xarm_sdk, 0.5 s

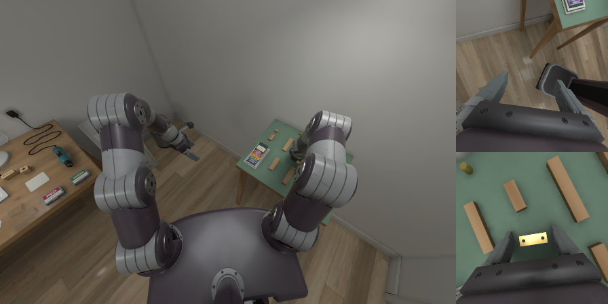R 418 -473 17, 22 -41 -89, -88 -48 0, 75. L 481 107 112, 2 -43 -90, -96 -26 10, 94. Base. Camera 14 -10 761, 56 -7 -83, -13 -99 0
right.set_servo_cartesian([418.1, -472.8, 17.1, -180.0, -27.7, -61.3])
right.set_gripper_position(677)
left.set_servo_cartesian([480.7, 107.3, 112.1, 173.7, -25.0, -72.2])
left.set_gripper_position(850)
base.move(0.0, 0.0, 0.0)

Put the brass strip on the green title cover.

right.set_servo_cartesian([418.4, -473.1, 18.1, -180.1, -27.6, -61.3])
right.set_gripper_position(424)
left.set_servo_cartesian([480.6, 107.5, 112.1, 173.7, -25.0, -72.2])
